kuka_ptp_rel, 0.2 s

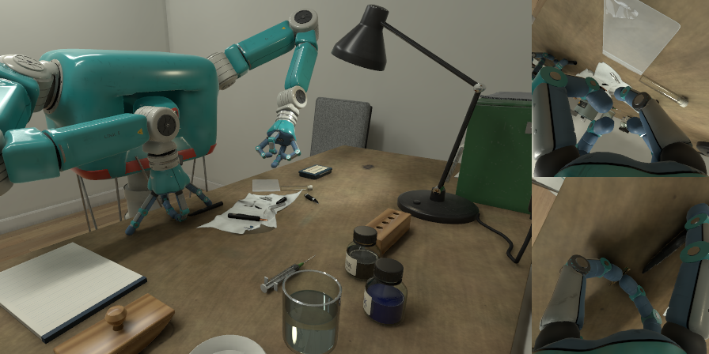R joints 65 45 -66 128 72 -89 98, 333 -115 -1, 1 12 -99, 100 -9 0, 1, tips 0 -7 111, 85 0 117, 0 8 111, -103 0 101. L joints 124 77 -146 138 -126 1 -151, 358 189 65, 21 -63 -74, -22 71 -67, 6, tips 0 0 123, 20 0 91, 0 -19 91, -19 0 91. Torso joints 310. Camera 930 -500 315, -63 72 -31, 75 66 -1

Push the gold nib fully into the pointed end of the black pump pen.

R: PTP_REL {A1 0.61, A2 0.42, A3 0.53, A4 0.50, A5 0.89, A6 -0.65, A7 0.25}
R: GRIP(0.0)
R: SET_index({index_x -4.9, index_y 0.0, index_z 2.6})
L: PTP_REL {A1 -10.74, A2 2.47, A3 14.43, A4 2.27, A5 -1.65, A6 9.41, A7 3.74}
L: GRIP(6.1)
